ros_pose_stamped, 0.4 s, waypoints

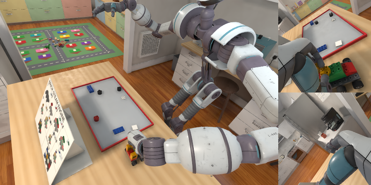R 627 -412 456, 53 81 -25, 82 -57 -9, 119, tips 21 -14 152, 30 130 154, 6 130 155. L 601 416 73, -3 -3 -100, -31 95 -2, 13, tips 25 -34 134, 26 -79 135, 9 -56 79. Base. Camera 766 741 783, -29 -68 -67, -95 30 10
right_pose: {position: {x: 0.6270, y: -0.4118, z: 0.4564}, orientation: {x: -0.711, y: -0.344, z: -0.527, w: 0.315}}
right_gripper: {position: 0.1190}
right_thumb: {thumb_x: 0.0213, thumb_y: -0.0136, thumb_z: 0.1519}
right_index: {index_x: 0.0299, index_y: 0.1296, index_z: 0.1536}
right_middle: {middle_x: 0.0058, middle_y: 0.1303, middle_z: 0.1545}
left_pose: {position: {x: 0.6012, y: 0.4160, z: 0.0726}, orientation: {x: 0.155, y: -0.988, z: 0.015, w: 0.017}}
left_gripper: {position: 0.0127}
left_thumb: {thumb_x: 0.0247, thumb_y: -0.0342, thumb_z: 0.1335}
left_index: {index_x: 0.0260, index_y: -0.0787, index_z: 0.1354}
left_middle: {middle_x: 0.0088, middle_y: -0.0558, middle_z: 0.0787}
base: {forward: 0.0000, left: 0.0000, turn_left: 0.000}

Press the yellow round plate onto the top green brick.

right_pose: {position: {x: 0.6285, y: -0.4112, z: 0.4568}, orientation: {x: -0.711, y: -0.344, z: -0.527, w: 0.315}}
right_thumb: {thumb_x: 0.0212, thumb_y: -0.0135, thumb_z: 0.1519}
left_pose: {position: {x: 0.6006, y: 0.4159, z: 0.0719}, orientation: {x: 0.154, y: -0.988, z: 0.015, w: 0.018}}
left_gripper: {position: 0.0151}
left_thumb: {thumb_x: 0.0247, thumb_y: -0.0320, thumb_z: 0.1337}
left_index: {index_x: 0.0260, index_y: -0.0807, index_z: 0.1356}
left_middle: {middle_x: 0.0088, middle_y: -0.0558, middle_z: 0.0788}
base: {forward: -0.0001, left: -0.0001, turn_left: 0.000}
